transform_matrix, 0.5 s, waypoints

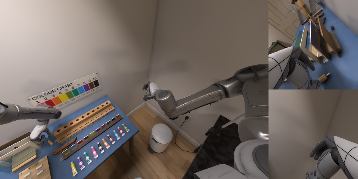R 595 -201 332, 47 23 -85, 87 -30 40, 42, tips 14 21 134, 26 79 135, 7 80 135, -11 44 71. L 558 532 63, -7 -8 -99, 74 -68 0, 16, tips 15 -28 134, 16 -73 136, 7 -47 81, -11 -43 71. Base. Head -13 42. Camera 138 -19 802, 72 -17 -67, -23 -97 0
right matrix: 0.159 0.868 0.470 0.595 0.926 -0.296 0.234 -0.201 0.343 0.398 -0.851 0.332; gripper: 0.042; thumb: 0.014 0.021 0.134; index: 0.026 0.079 0.135; middle: 0.007 0.080 0.135; ring: -0.011 0.044 0.071
left matrix: 0.673 0.736 -0.067 0.558 0.733 -0.676 -0.076 0.532 -0.101 0.002 -0.995 0.063; gripper: 0.016; thumb: 0.015 -0.028 0.134; index: 0.016 -0.073 0.136; middle: 0.007 -0.047 0.081; ring: -0.011 -0.043 0.071
base: 0.000 0.000 0.000
head: -0.229 0.735

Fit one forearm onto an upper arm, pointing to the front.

right matrix: 0.159 0.868 0.470 0.595 0.926 -0.297 0.235 -0.201 0.343 0.397 -0.851 0.332; gripper: 0.043; thumb: 0.014 0.022 0.134; index: 0.027 0.080 0.135; ring: -0.011 0.043 0.070
left matrix: 0.673 0.736 -0.067 0.555 0.732 -0.677 -0.076 0.531 -0.101 0.002 -0.995 0.015; gripper: 0.014; thumb: 0.015 -0.029 0.134; index: 0.016 -0.073 0.135; middle: 0.006 -0.047 0.081; ring: -0.011 -0.044 0.072
head: -0.228 0.734
